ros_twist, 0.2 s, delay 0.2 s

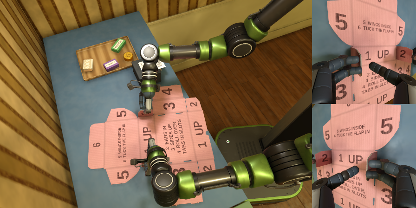R 660 -87 76, 23 40 -89, 13 -91 -38, 16, tips 0 -19 130, 12 18 130, -12 10 127. L 656 114 76, 24 -39 -89, -9 -92 38, 16, tips 0 19 129, 12 -18 131, -12 -10 127. Base. Camera 623 395 921, -2 -52 -86, -100 8 -3

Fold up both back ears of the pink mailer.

right_twist: {linear: {x: -0.002, y: 0.057, z: -0.060}, angular: {x: 0.00, y: 0.00, z: 0.00}}
right_gripper: {position: 0.020}
right_thumb: {thumb_x: 0.000, thumb_y: 0.000, thumb_z: 0.000}
right_index: {index_x: 0.000, index_y: 0.000, index_z: 0.000}
right_middle: {middle_x: 0.000, middle_y: 0.013, middle_z: 0.008}
left_twist: {linear: {x: 0.001, y: -0.052, z: -0.061}, angular: {x: -0.03, y: 0.01, z: 0.00}}
left_gripper: {position: 0.020}
left_thumb: {thumb_x: 0.000, thumb_y: 0.000, thumb_z: 0.000}
left_index: {index_x: 0.000, index_y: 0.000, index_z: 0.000}
left_middle: {middle_x: 0.000, middle_y: -0.018, middle_z: 0.003}
cmd_vel: {linear: {x: 0.000, y: 0.000}, angular: {z: 0.00}}
